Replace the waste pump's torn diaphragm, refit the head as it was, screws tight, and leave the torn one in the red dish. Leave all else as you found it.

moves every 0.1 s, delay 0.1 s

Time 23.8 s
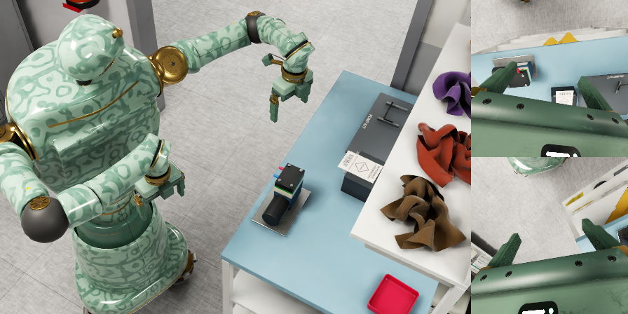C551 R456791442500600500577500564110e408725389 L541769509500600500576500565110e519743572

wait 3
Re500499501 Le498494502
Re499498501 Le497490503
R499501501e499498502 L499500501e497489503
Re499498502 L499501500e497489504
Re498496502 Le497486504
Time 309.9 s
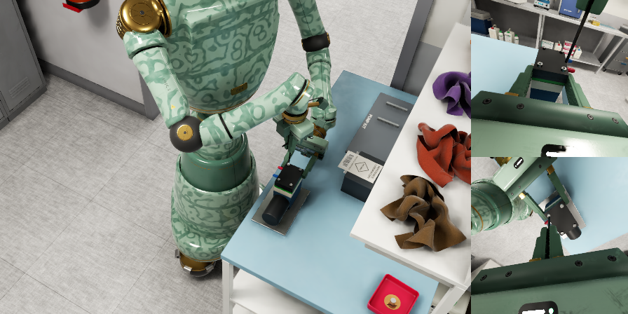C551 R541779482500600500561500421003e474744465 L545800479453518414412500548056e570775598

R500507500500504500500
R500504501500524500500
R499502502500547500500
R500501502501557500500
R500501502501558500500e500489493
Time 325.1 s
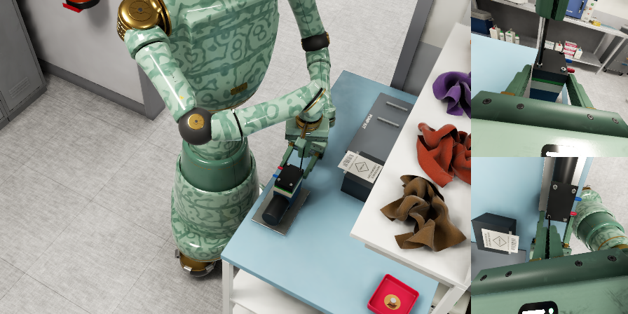C551 R550781478500600500402500519003e481734463 L545800479454518413412500547063e570775598

R502501500500553500500
R501501500500551500500
R501501500501546500500
R501501499501539500500e499497498
R501501500501531500500
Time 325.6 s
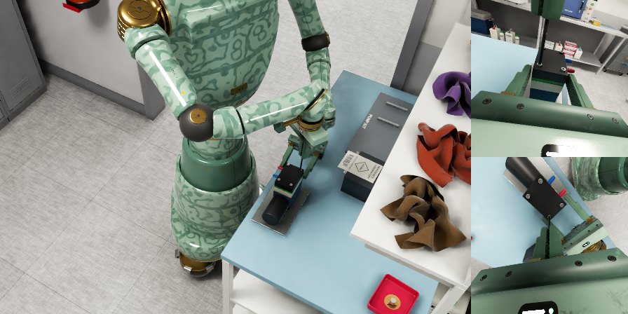C551 R551781478500600500458500591003e481729461 L545800479454518413412500547063e570775598

R500501500500525499500
R500501500500518499500
R501501500501513500500
hold
R500501501500502499500
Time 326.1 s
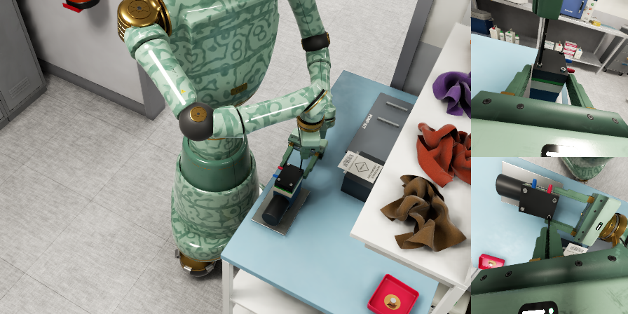C551 R551781477500600500500500600003e482727460 L545800479454518413412500547063e571775598

R500501501500500499500
hold
R501501500500502500500
R500501500500517500500
R500501499500532499500
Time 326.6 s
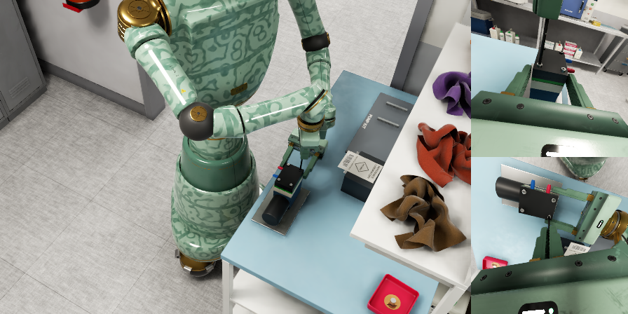C551 R551781477500600500503500600003e482727460 L545800479454518413412500547063e570775598

R500501499501539500500
R500501499501541500500
R500501500500540500500e500496499
R499501500500537500500
R499501500500532500500
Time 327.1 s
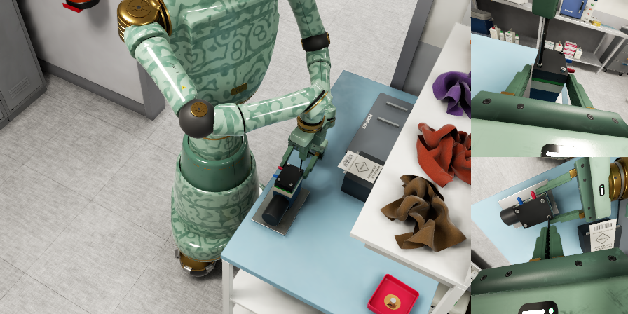C551 R551781477500600500565500576003e482724459 L545800479454518413412500547063e570775598

R499501500501525500500
R499501500501518500500
R500501500500513500500
R500501501500507500500
hold
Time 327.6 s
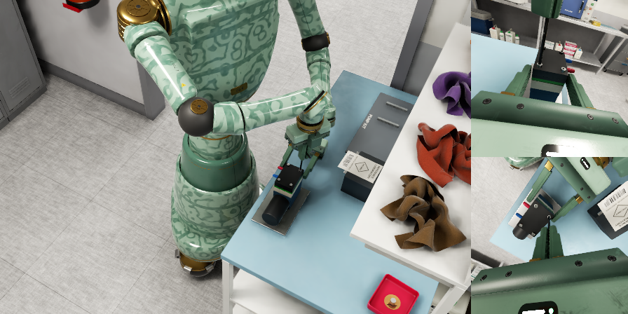C551 R551781476500600500591500542003e482721458 L545800479454518413412500547063e570775598

hold
R499501500501515500500
R499502500501529500500
R499502501500530500500
R499502501500525500500
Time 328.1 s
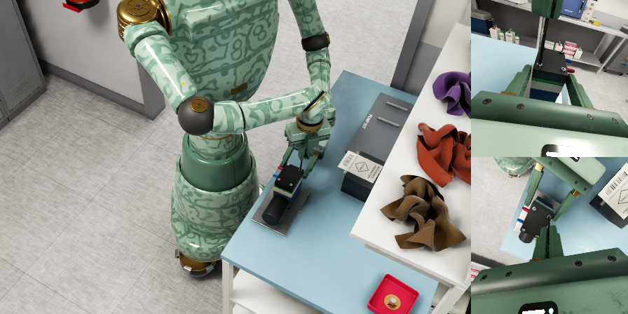C551 R551781476500600500598500519003e482720458 L545800479454518413412500547063e570775598

R499502501501518500500
R499502501501512500500
R499502501501507500500
hold
hold
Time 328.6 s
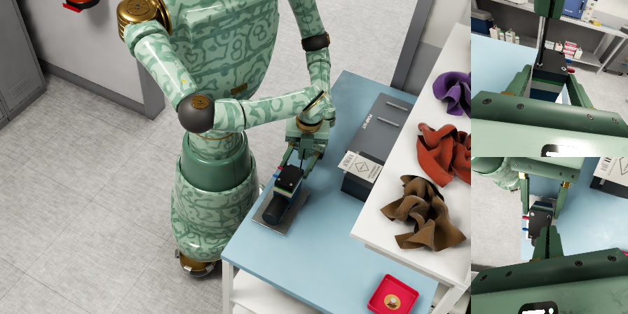C551 R550781476500600500599500489003e482718457 L545800479454518413412500547063e570775598

R500502501500506500500
R499502501500511500500
R499502501501510499500e498504499
R500502501501507500500
R500502501501504500500
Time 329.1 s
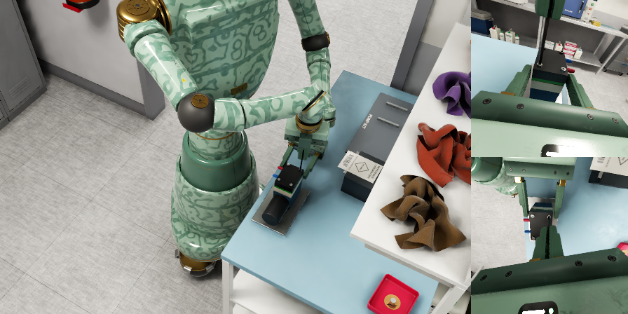C551 R550781476500600500598500478003e481717457 L545800479454518413412500547063e570775598

hold
hold
R500501501500495500500
R500499501500490499500
R500496501501491499500
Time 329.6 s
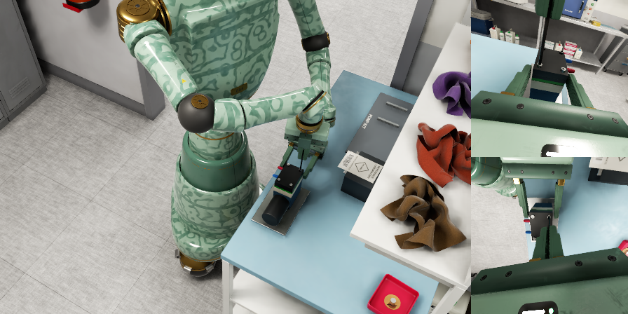C551 R550781476499600499597500477003e482717457 L545800479454518413412500547063e571775598

R500492500501492500500
R501492501500475500500
R502494501499454500500
R502497501500444500500
R501498500500443500500e499514504
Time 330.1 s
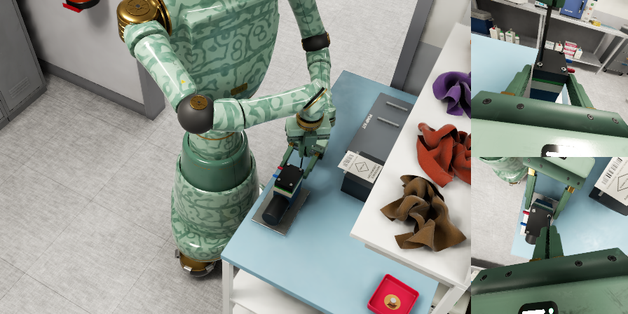C551 R551779477500600500598500519003e482718457 L545800479454518413412500547063e571775598

R501499501500443499500
R501499502499442499500
R501499502499442500500
R500499502499442500500
R500499502500442500500e499514504
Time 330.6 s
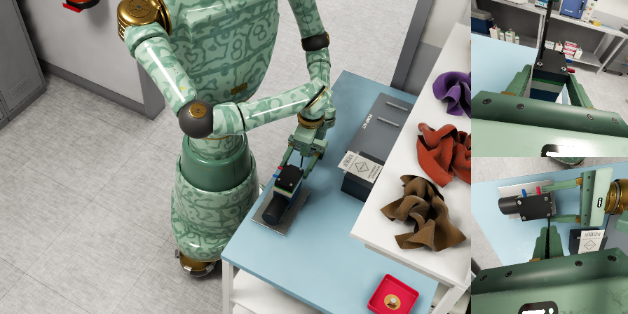C551 R551778477500600500530500595003e482724459 L545800479454518413412500547063e570775598

R499499502500442500500
R499499502499442500500
R499499502499441499500
R498500502500442499500
R498499501500442500500e498513506
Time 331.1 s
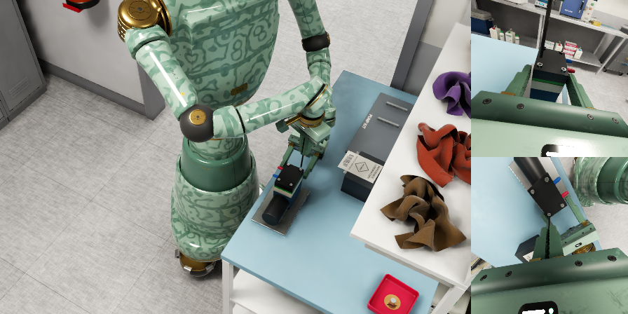C551 R551778478500600500429500571003e481731461 L545800479454518413412500547063e571775598

R498499501499442500500
R498499500499442499500
R497499500499442499500e498513506
R497499499499442500500
R498500499499442500500
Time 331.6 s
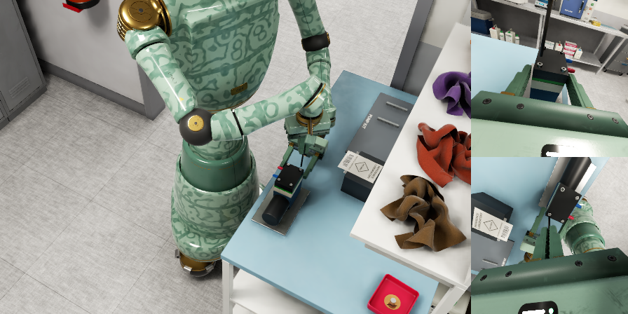C551 R550777478500600500404500471003e481737464 L545800479454518413412500547063e570775598

R499500499500441500500e500513508
R499500499500442500500
R499500499499442500500e499504503
R499499498499443499500e498497497
R500499498500446499500
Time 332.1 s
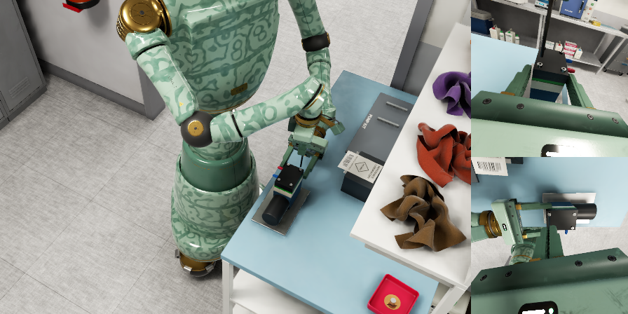C551 R549778478500600500482500402003e481742468 L545800479454518413412500547063e570775598

R500500499500466500500
hold
R499499500500498500500
hold
hold
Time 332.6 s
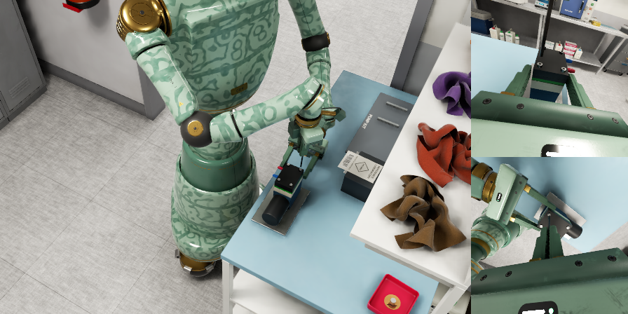C551 R549777477500600500533500406003e481742468 L545800479454518413412500547063e570775598

R500505501500500500500
R500510501500499500500
R500510501
R500508500
R500505500500504500500
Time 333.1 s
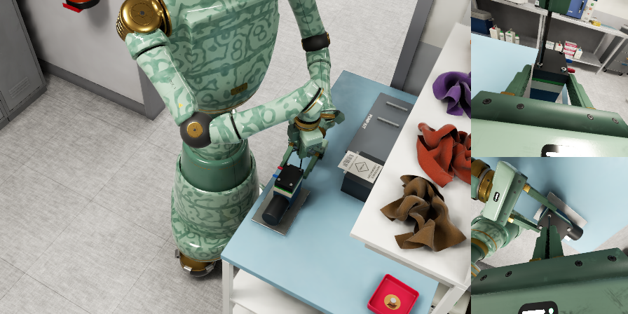C551 R549781477500600500534500406003e480745469 L545800479454518413412500547063e570775598

R500502501500510500500
R500501501500521500500
R500501502500530500500
R500501501500531500500
R500501501500526500500
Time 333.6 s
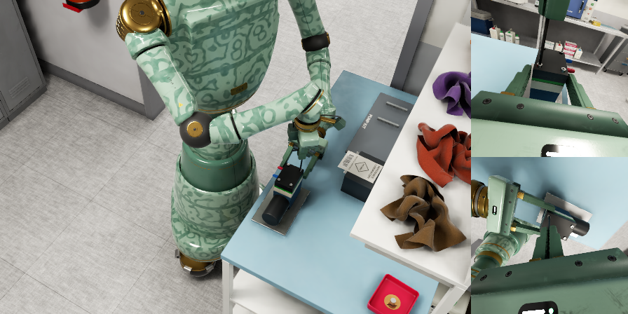C551 R549782478500600500507500400003e480744468 L545800479454518413412500547063e570775598

R499501501500520499500
R499501501500514499500
R500501501500508500500
hold
hold
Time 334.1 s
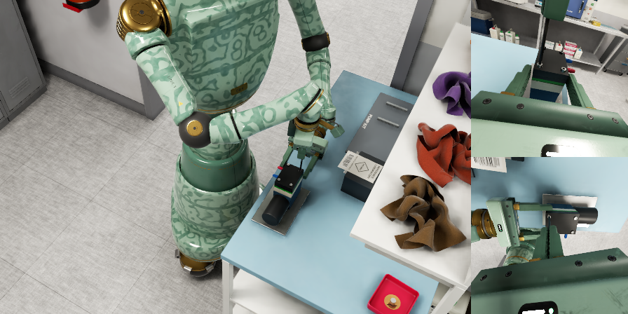C551 R549782478500600500477500403003e480742467 L545800479454518413412500547063e570775598

R499501500500493499500
R499500500500485499500
R499500500500488500500
R500498500
R500495500
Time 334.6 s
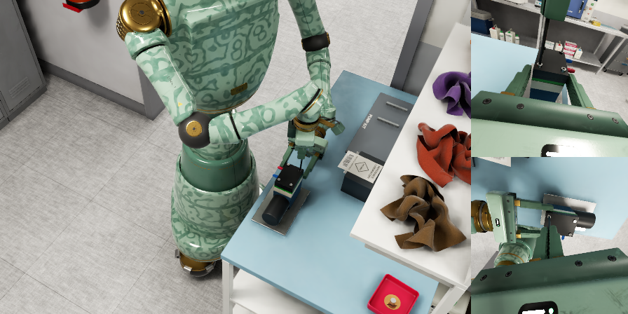C551 R549782478500600500490500400003e480743467 L545800479454518413412500547063e570775598

R499492499500499500500
R494492491500491500500e495500497
R489493481500482500500
R485495472500477500500
R484497469500477500500
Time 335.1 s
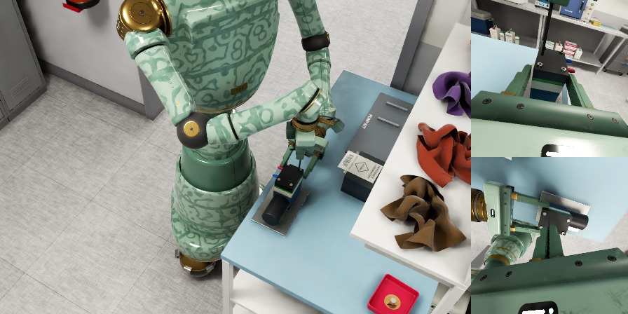C551 R547778474500600500504500400003e478742465 L545800479454518413412500547063e570775598

R488498477500477500500
R494499488499479500500
R498499496499487500500
R499500499500495500500
hold
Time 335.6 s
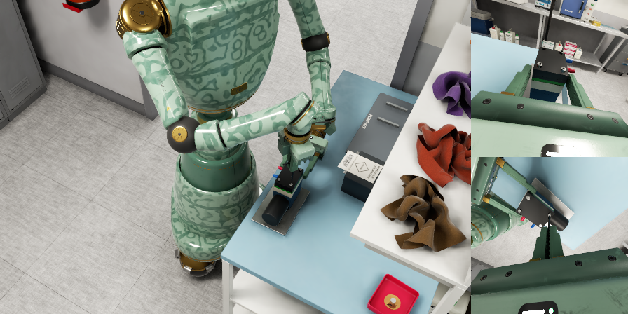C551 R542777464500600500541500409003e472743463 L545800479454518413412500547063e570775598

hold
hold
R500504501
R500508500
R500509500
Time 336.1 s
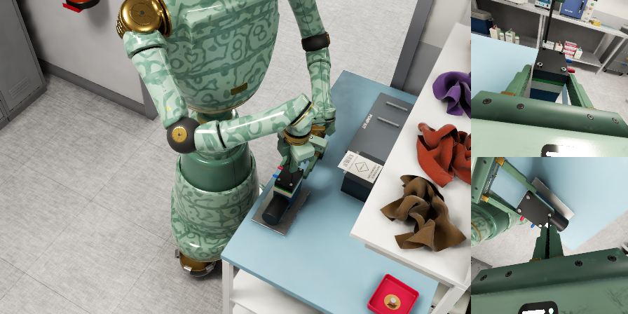C551 R542779464500600500542500409003e472744464 L545800479454518413412500547063e570775598

R500508500499504500500
R500505502500523500500e499503501
R500502502500545500500e499497497
R500501502501555500500
R500501502501557500500
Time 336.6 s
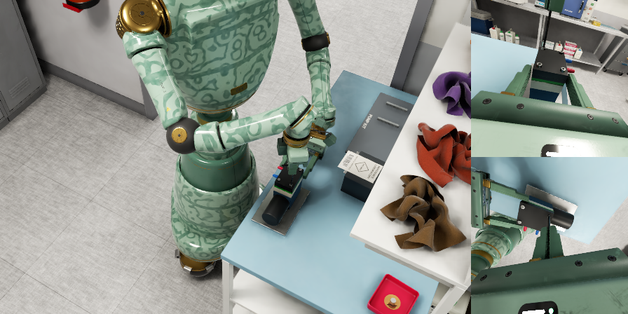C551 R542781464500600500499500400003e472745464 L545800479454518413412500547063e570775598

R501501502501557500500e499493494
R501501502501558500500
R502501502500557500500
R502501502500557500500
R502501501501557500500e501493497
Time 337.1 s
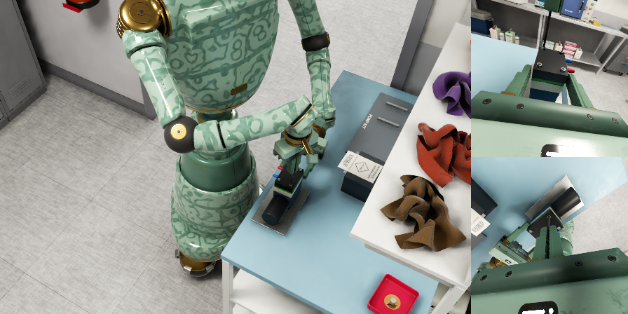C551 R542781465500600499412500452003e472740461 L545800479454518413412500547063e570775598

R502501501501557500500
R502501501500557500500
R502501500500557500500
R502501500501557499500e500494497
R502501499501556499500
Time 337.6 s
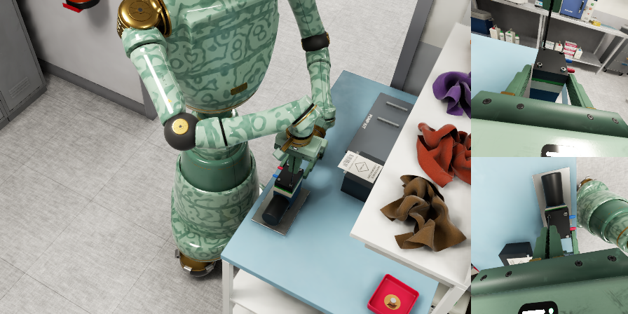C551 R543781465499600499416500554003e472734458 L545800479454518413412500547063e570775598

R501501499501556499500
R501501499501555500500
R501502499501548500500
R501502500500540500500
R500501500500531499500e499499499
